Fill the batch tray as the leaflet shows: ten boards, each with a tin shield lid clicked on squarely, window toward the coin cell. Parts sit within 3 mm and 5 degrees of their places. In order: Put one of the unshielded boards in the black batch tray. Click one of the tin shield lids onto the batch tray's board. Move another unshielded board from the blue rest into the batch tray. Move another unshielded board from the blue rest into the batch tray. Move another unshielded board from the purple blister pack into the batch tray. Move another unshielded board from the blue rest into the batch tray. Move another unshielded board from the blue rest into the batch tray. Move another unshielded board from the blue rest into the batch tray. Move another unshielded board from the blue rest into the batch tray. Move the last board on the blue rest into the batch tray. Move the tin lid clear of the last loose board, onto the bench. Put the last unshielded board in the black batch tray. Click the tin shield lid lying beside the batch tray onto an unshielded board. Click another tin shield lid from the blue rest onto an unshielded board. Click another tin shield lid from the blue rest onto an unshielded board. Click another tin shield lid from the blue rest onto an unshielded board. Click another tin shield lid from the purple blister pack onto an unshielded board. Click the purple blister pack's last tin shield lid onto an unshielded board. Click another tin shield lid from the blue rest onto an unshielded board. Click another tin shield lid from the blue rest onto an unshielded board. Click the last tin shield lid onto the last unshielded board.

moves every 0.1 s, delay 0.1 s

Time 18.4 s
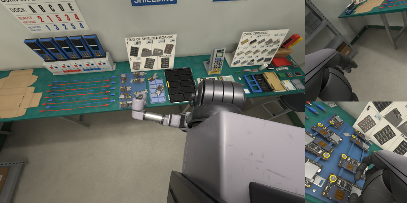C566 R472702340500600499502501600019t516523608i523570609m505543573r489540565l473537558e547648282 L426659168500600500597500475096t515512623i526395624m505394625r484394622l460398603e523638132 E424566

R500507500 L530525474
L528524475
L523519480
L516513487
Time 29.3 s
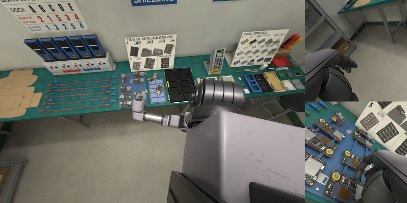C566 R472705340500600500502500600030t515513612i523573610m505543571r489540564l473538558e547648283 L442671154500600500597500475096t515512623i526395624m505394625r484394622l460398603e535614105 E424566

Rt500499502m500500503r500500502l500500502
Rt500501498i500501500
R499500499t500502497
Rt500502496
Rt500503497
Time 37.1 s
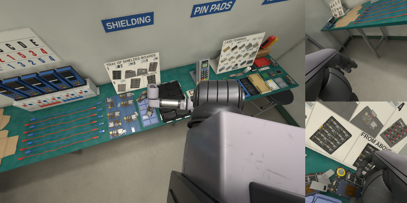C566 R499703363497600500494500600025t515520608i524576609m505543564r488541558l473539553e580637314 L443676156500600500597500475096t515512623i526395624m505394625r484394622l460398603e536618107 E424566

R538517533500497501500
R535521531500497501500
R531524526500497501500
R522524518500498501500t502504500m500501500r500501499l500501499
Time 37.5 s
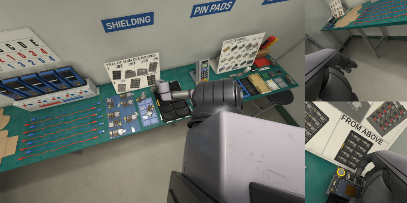C566 R515712377496600499489501599025t515520608i524576609m505543564r488541558l473539553e588627323 L443676156500600500597500475096t515512623i526395624m505394625r484394622l460398603e537618107 E424566

R511520509
R504512503
hold
R500500500
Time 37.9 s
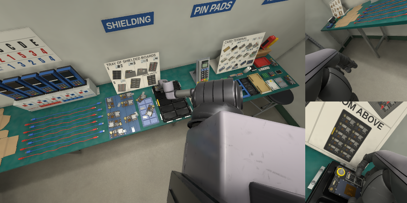C566 R520718381495600499488501599025t516520609i524576609m505544564r488542557l472540552e587628322 L443676156500600500597500475096t515512623i526395624m505394625r484394622l460398603e537618107 E424566

hold
R500501500500499500500
R500505502499498500500
R500510503499497500500
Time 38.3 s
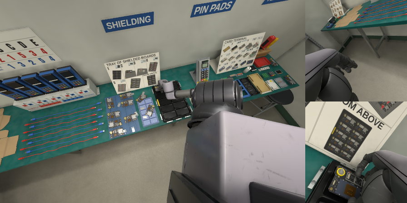C566 R520719381495600499487501599026t516520609i524576609m505544564r488542557l472540552e586629322 L443676156500600500597500475096t515512623i526395624m505394625r484394622l460398603e537618107 E424566

R500511501
R500510500t500503499
R501507499499500500500t500502500i500499501
R501504499t500501500i500501502
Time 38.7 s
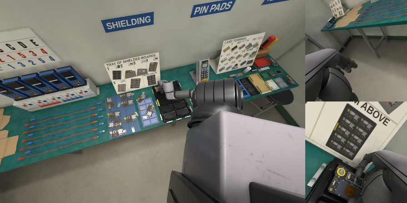C566 R519722382495600498484501599027t516518609i524575607m505544564r488542557l472540552e585631321 L444676156500600500597500475096t515512623i526395624m505394625r484394622l460398603e537618107 E424566

Ri500503503
Rt500500499
Rt501499499i500504504
Ri500505505
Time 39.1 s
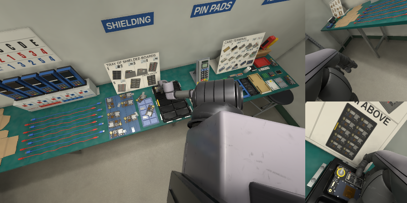C566 R519722382495600498484501599026t516518609i523575607m505544564r488542557l472540552e585630321 L444676156500600500597500475096t515512623i526395624m505394625r484394622l460398603e537618107 E424566

Ri500506505
Ri501507505
Ri501508505
Ri501509505
Ri501510505
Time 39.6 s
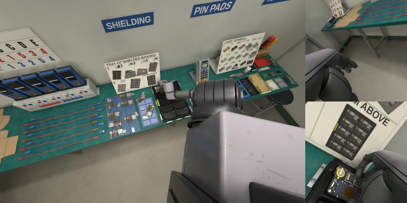C566 R519722382494600499484500599028t517517609i523575610m505544564r488542557l472540552e585630321 L444676156500600500597500475096t515512623i526395624m505394625r484394622l460398603e537618107 E424566

Ri501511505
Ri501511506
Ri501512506
Ri501513505
Ri501514505
Ri501515505
Ri501516505
hold
R501506499i502517505
R501505498
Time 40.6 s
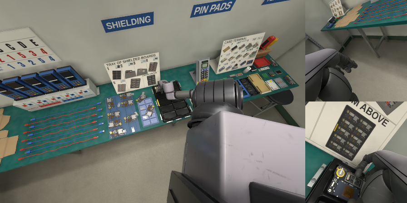C566 R519721382494600499484500599028t517517609i523576611m505544564r488542557l472540552e585630321 L444676156500600500597500475096t515512623i526395624m505394625r484394622l460398603e537618107 E424566

R501505497i502518504
R501506498
R501507498
hold
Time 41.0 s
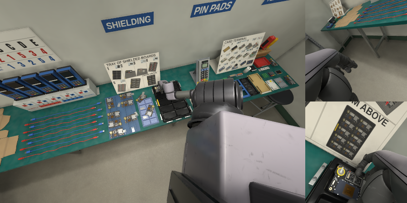C566 R520721381494600499484500599030t517517609i524579612m505544564r488542557l472540552e586630320 L444676156500600500597500475096t515512623i526395624m505394625r484394622l460398603e537618107 E424566

hold
R501506499t499502500i501511503m500499506r500498505l500499504
Rt499505499i500500501m500499509r500498508l501498507
Rt499506499i499495500m500500504r500499504l500499504
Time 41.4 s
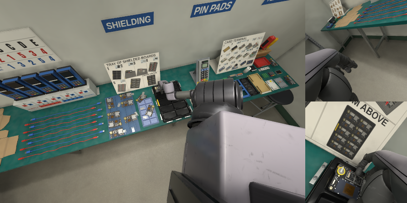C566 R520721380494600499484500599028t516518608i524580611m505543570r489540562l473538556e586630320 L444676156500600500597500475096t515512623i526395624m505394625r484394622l460398603e537618107 E424566

R501505499i500495499m500501498r500501499l500500499
Rt500503500i500496500m500500497r500500497
Rt500501500i500498499m500500497r500500497
Rt500496501i500500499m500500505r500499505l500499504
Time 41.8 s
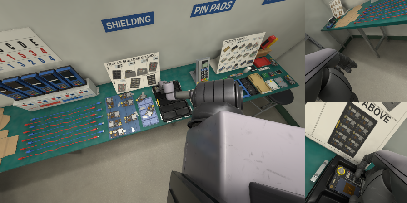C566 R520723380495600497484502599021t516523608i523574610m505544568r489541560l473538555e586630320 L443676156500600500597500475096t515512623i526395624m505394625r484394622l460398603e537618107 E424566

Ri500500499m500500506
R500499500
R499492499500501500500t500498500
R496484498499504500500t500498500i500501500
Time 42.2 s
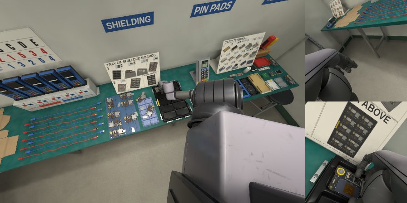C566 R520721380495600497485502599025t515519609i523574610m505544574r489540566l473537559e586629321 L443676156500600500597500475096t515512623i526395624m505394625r484394622l460398603e537618107 E424566

R488481494498513498500
R478483488496523497500
R471487483495529496500
R470491482495531495500
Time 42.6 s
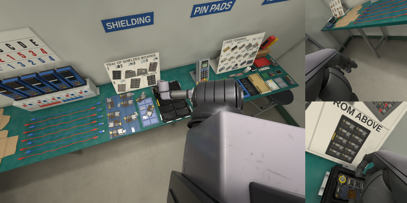C566 R512714376497600494514507599027t515517609i523575610m505544574r489540566l473537559e580634320 L443676156500600500597500475096t515512623i526395624m505394625r484394622l460398603e537618107 E424566

R471493483495532495500
R471495483495532494500
R470496483495531493500
R469497482495531493500
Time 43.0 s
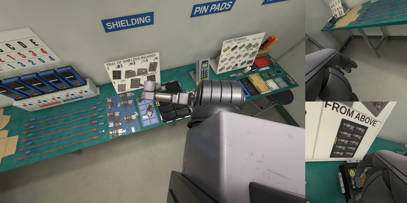C566 R500711368500599487558511581027t515517609i523575610m505544574r489540566l473537559e556645314 L444676156500600500597500475096t515512623i526395624m505394625r484394622l460398603e537618107 E424566

R470498482496530492500
R471499483496530492500
R471500483497530492500
R473502484497528492500
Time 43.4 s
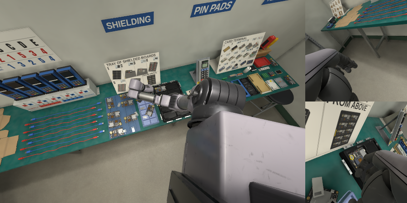C566 R488711361503598481588506547027t515517609i523575610m505544574r489540566l473537559e531646312 L443676156500600500597500475096t515512623i526395624m505394625r484394622l460398603e537618107 E424566

R478504487498522493500
R485505491498515495500
R494503496499507497500
hold
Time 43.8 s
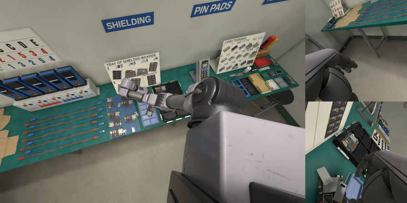C566 R481712357506597477597500525027t515517609i523575610m505544574r489540566l473537559e515642312 L444676156500600500597500475096t515512623i526395624m505394625r484394622l460398603e537618107 E424566

hold
hold
R499507503500500501500
R497514505500499502500
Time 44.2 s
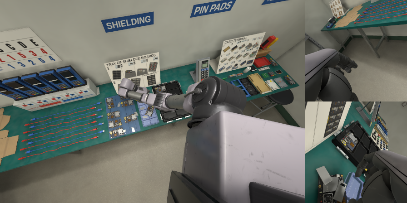C566 R481714357505597477597500525027t515517609i523575610m505544574r489540566l473537559e514642312 L444676156500600500597500475096t515512623i526395624m505394625r484394622l460398603e537618107 E424566

R496518506501498502500
R496519505501498502500
R498516502
R499510500
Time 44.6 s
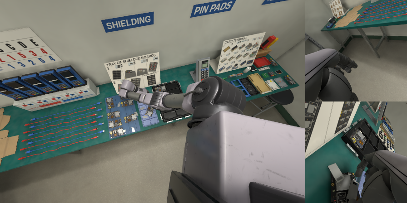C566 R480721359504597478596503527027t515517609i523575610m505544574r489540566l473537559e509639313 L443676156500600500597500475096t515512623i526395624m505394625r484394622l460398603e537618107 E424566

R500505499
hold
Rt500503500i500498500
Rt500507500i499495500
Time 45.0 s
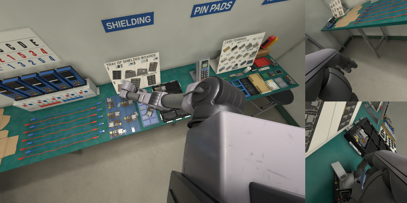C566 R480722359503598478596503527026t515518608i523575610m505544574r489540566l473537559e508639312 L444676156500600500597500475096t515512623i526395624m505394625r484394622l460398603e537618107 E424566

hold
Rt500504500i499495500
Rt500498500i500499500
Rt501501499i500497499m500500498r500500499l500500499
R500500500t501502499i500496498m500500497r500500497l500500497
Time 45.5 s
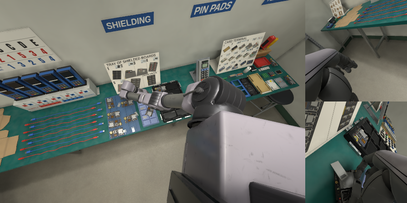C566 R480722359503598478596503527021t515521608i523571610m505544574r489540566l473537559e508639312 L444676156500600500597500475096t515512623i526395624m505394625r484394622l460398603e537618107 E424566

R500496501i500497499m500500497
R500491501t500502500m500500497r500500497l500500498
R500486502m500500497r500501497l500501498
R500484502
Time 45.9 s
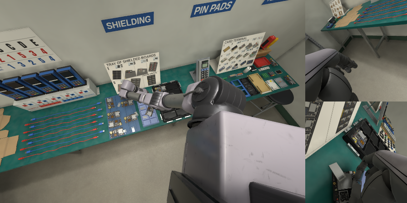C566 R480719359503598478596503527020t515522608i523570609m505544569r489540562l473538556e511640313 L444676156500600500597500475096t515512623i526395624m505394625r484394622l460398603e537618107 E424566

R500489502
hold
hold
R499500499
hold
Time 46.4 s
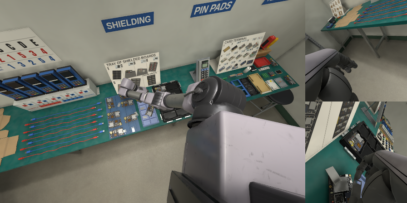C566 R480716360503598478596503527020t515522609i523570609m505544568r488541561l473538555e512640313 L444676156500600500597500475096t515512623i526395624m505394625r484394622l460398603e537618107 E424566

hold
hold
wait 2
R501498501500497501500
R503497502500493502500
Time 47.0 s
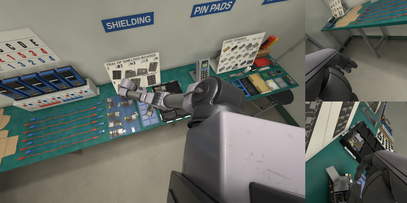C566 R479716360503598478596503529020t515522609i523570609m505544568r488541561l473538555e513641313 L443676156500600500597500475096t515512623i526395624m505394625r484394622l460398603e537618107 E424566

R506497503500488503500
R507497504501485503500
R508498505501483504500i500498500
R508499505501482504500t500502500i500498500
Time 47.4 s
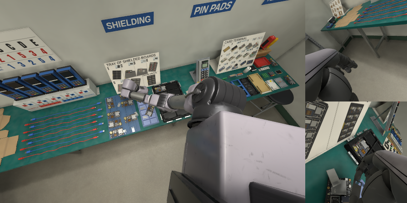C566 R482714361503598480587507548017t516523608i523568609m505544568r488541561l473538555e522645311 L443676156500600500597500475096t515512623i526395624m505394625r484394622l460398603e537618107 E424566

R509499506501482504500
R509499506501482504500t500502500i500498500m500500499
R509499506500481504500t500503499i500497499m500500498r500500499l500501499
R508500505500482503500t500503499r500501498
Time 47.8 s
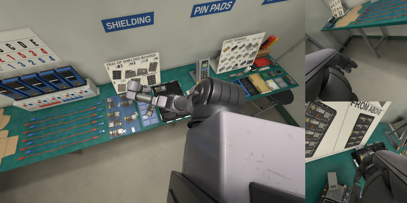C566 R486714364503598481570511570013t516526608i523565609m505544568r488541560l473539554e534647311 L444676156500600500597500475096t515512623i526395624m505394625r484394622l460398603e537618107 E424566

R505500503501488502500i500498500m500500498l500501499
Rt500501500m500500499
Rm500500501r500500501
R500500500500500500500t500501500i500499500r500499501l500499501
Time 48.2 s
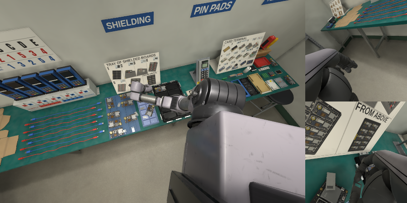C566 R487714365503598482562512578010t516528607i522563609m505544566r488542559l472539553e539648310 L443676156500600500597500475096t515512623i526395624m505394625r484394622l460398603e537618107 E424566

R501499500500498500500i500498500
R501498500500495501500t500502500m500500501r500500501
R502498501501491502500
R503499502501487502500t500502500i500498500
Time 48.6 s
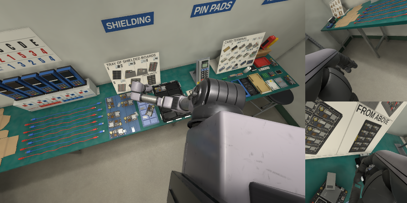C566 R488713365503599483556512582008t516530607i522562609m505544568r488541560l473539554e542648310 L443676156500600500597500475096t515512623i526395624m505394625r484394622l460398603e537618107 E424566

R503499502501484503500
R503500503501483503500
R504501502501483503500t500502500i500498499
R504502502501482503500
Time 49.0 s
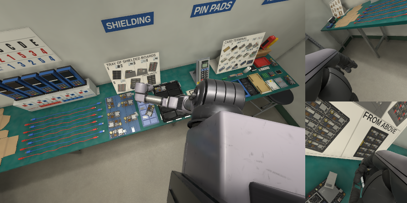C566 R489713366503599485534513593006t516531607i522560609m505544568r488542560l473539554e550647310 L443676156500600500597500475096t515512623i526395624m505394625r484394622l460398603e537618107 E424566

R504502503502482503500
R504502503502482504500t500501500
R504503502501482503500i500498500
R504504502501482503500
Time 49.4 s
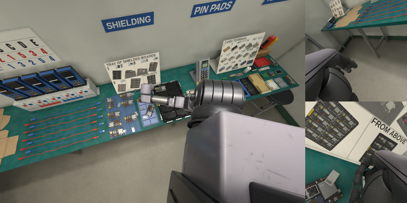C566 R491714367503599488507511599004t516533607i522559609m505544568r488542560l473539554e560646311 L444676156500600500597500475096t515512623i526395624m505394625r484394622l460398603e537618107 E424566

R503504503501482503500t500501500
R504504502502482503500t500502500i500498499
R504504502502483502500
R504505502501483502500
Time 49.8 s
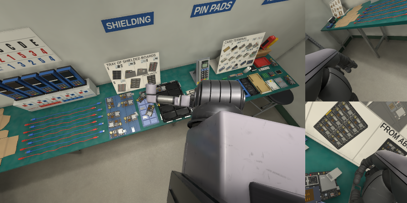C566 R492716368502600492480509598001t516534607i522558609m505544568r488542560l473539554e567643313 L444676156500600500597500475096t515512623i526395624m505394625r484394622l460398603e537618107 E424566

R503506503501483502500
R504506503502482502500
R504508502501482502500
R504510502501483502500
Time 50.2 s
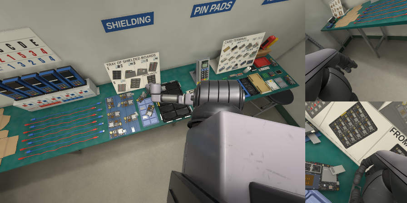C566 R494719369502600494455506589001t516535607i522558609m505544568r488542560l473539554e572640315 L444676156500600500597500475096t515512623i526395624m505394625r484394622l460398603e537618107 E424566

R503512503501486502500
R502513501501490501500t500501500i500498499
R501513500501494501500
R500511500i500498500
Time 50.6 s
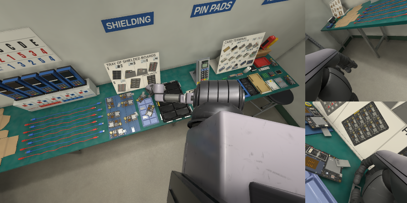C566 R495724370501600496441504580000t516535607i522557609m505544568r488542560l473539554e572640315 L443676156500600500597500475096t515512623i526395624m505394625r484394622l460398603e537618107 E424566

R500507500500500500500t499498501i500501500m500500501l500500501
Rt499491502i501509501m500500503r500499503l500499503
Rt500486501i502518501m500500505r500499505l500499504
Rt500484502i502518501m500500505r500499505l500499504
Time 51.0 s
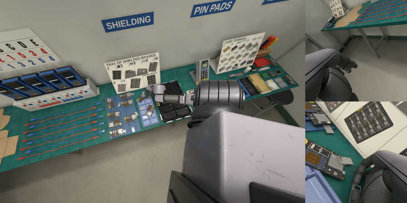C566 R495726370501600496440504580010t516529608i522564609m505544571r489541563l473538557e572641314 L444676156500600500597500475096t515512623i526395624m505394625r484394622l460398603e537618107 E424566

Rt500486502i502515501
Rt500490501i501511500l500500501
Rt500497499i501510501
hold
